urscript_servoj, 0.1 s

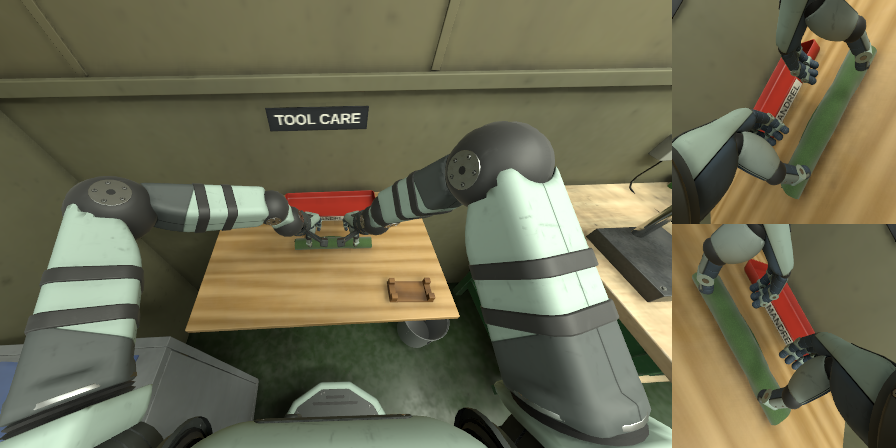R joints 126 -6 16 100 6 11 -7, 562 -60 58, 1 0 -100, 95 30 1, 52, tips 12 7 104, 17 71 105, 3 72 105, -10 72 102. L joints 108 20 55 97 40 18 -33, 562 56 58, 1 0 -100, -95 30 -1, 52, tips 13 -7 104, 18 -71 105, 3 -72 105, -11 -72 102. Torso joints 797. Base. Camera 132 -1 626, 64 -2 -77, -3 -100 0
servoj([2.2066, -0.1105, 0.2787, 1.7379, 0.1005, 0.1846, -0.1259]) # right
rq_move(91) # right
set_thumb([0.012, 0.007, 0.104]) # right
set_index([0.017, 0.071, 0.105]) # right
set_middle([0.003, 0.072, 0.105]) # right
set_ring([-0.010, 0.072, 0.102]) # right
servoj([1.8887, 0.3409, 0.9604, 1.6913, 0.6955, 0.3206, -0.5726]) # left
rq_move(91) # left
set_thumb([0.013, -0.007, 0.104]) # left
set_index([0.018, -0.071, 0.105]) # left
set_middle([0.003, -0.072, 0.105]) # left
set_ring([-0.011, -0.072, 0.102]) # left
set_torso([0.797])
set_base([0.000, 0.000, 0.0000])

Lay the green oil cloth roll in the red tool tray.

servoj([2.1507, -0.1153, 0.2659, 1.7105, 0.0938, 0.2125, -0.1347]) # right
rq_move(122) # right
set_thumb([0.012, 0.012, 0.104]) # right
set_index([0.017, 0.066, 0.105]) # right
set_middle([0.003, 0.067, 0.105]) # right
set_ring([-0.010, 0.067, 0.102]) # right
servoj([1.8490, 0.3286, 0.9394, 1.6648, 0.6588, 0.3408, -0.5912]) # left
rq_move(124) # left
set_thumb([0.013, -0.013, 0.104]) # left
set_index([0.018, -0.066, 0.105]) # left
set_middle([0.003, -0.067, 0.105]) # left
set_ring([-0.011, -0.067, 0.102]) # left
set_base([0.000, 0.000, -0.0001])
